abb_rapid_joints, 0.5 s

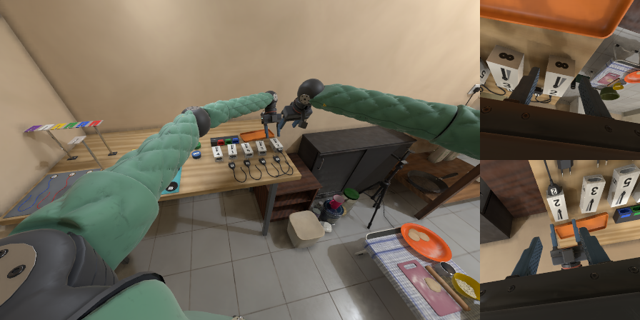R joints 94 24 -89 96 -106 68 -140, 865 92 190, 41 29 -86, -59 81 0, 58. L joints 84 22 -87 46 112 -101 -118, 982 173 52, -40 -30 -87, 59 -81 0, 61. Torso joints 578. Camera 146 34 547, 71 30 -64, 39 -92 0
T_ROB_R: MoveAbsJ [93.6,24.5,-89.1,96.5,-106.0,67.9,-140.4], vmax, fine, tool0;
T_ROB_R: g_MoveTo 57.9;
T_ROB_L: MoveAbsJ [84.2,21.6,-87.2,46.2,111.7,-100.5,-117.6], vmax, fine, tool0;
T_ROB_L: g_MoveTo 61.4;
Set_torso [577.9];

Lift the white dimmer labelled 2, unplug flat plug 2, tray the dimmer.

T_ROB_R: MoveAbsJ [93.7,24.5,-89.0,96.5,-105.8,67.9,-140.4], vmax, fine, tool0;
T_ROB_L: MoveAbsJ [82.9,22.6,-88.3,49.5,112.2,-97.8,-116.1], vmax, fine, tool0;
Set_torso [576.2];
